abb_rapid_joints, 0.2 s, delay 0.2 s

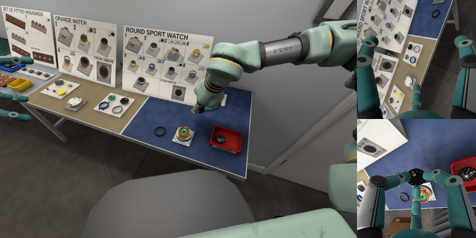R joints 110 41 -108 126 -127 87 55, 478 -159 107, 36 5 -93, -93 -11 -36, 27, tips 0 -21 145, 20 11 145, -18 10 146. L joints 131 2 116 103 24 137 51, 459 335 255, 35 -72 -59, -94 -28 -21, 142, tips 0 82 147, 71 -41 147, -71 -41 147. Torso joints 286. Base. Camera 102 -12 498, 64 -10 -76, -16 -99 0
T_ROB_R: MoveAbsJ [110.0,41.2,-107.8,126.1,-127.0,86.6,55.2], vmax, fine, tool0;
T_ROB_R: g_MoveTo 27.1;
T_ROB_R: Set_thumb [0.0,-20.9,145.2];
T_ROB_R: Set_index [20.0,10.8,145.4];
T_ROB_R: Set_middle [-18.4,10.1,145.6];
T_ROB_L: MoveAbsJ [130.8,2.5,116.3,103.0,24.4,137.3,51.0], vmax, fine, tool0;
T_ROB_L: g_MoveTo 142.1;
T_ROB_L: Set_thumb [0.0,82.0,146.6];
T_ROB_L: Set_index [71.1,-41.0,146.5];
T_ROB_L: Set_middle [-71.1,-41.0,146.5];
Set_torso [286.1];
Set_base [0.0,0.0,0.0];

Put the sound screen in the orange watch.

T_ROB_R: MoveAbsJ [106.2,28.0,-103.9,116.1,-109.0,93.3,53.7], vmax, fine, tool0;
T_ROB_R: g_MoveTo 12.3;
T_ROB_R: Set_thumb [0.0,-13.7,142.0];
T_ROB_R: Set_index [9.0,5.0,140.4];
T_ROB_R: Set_middle [-6.6,3.5,139.6];
T_ROB_L: MoveAbsJ [130.9,2.5,116.3,103.1,24.4,137.3,51.0], vmax, fine, tool0;
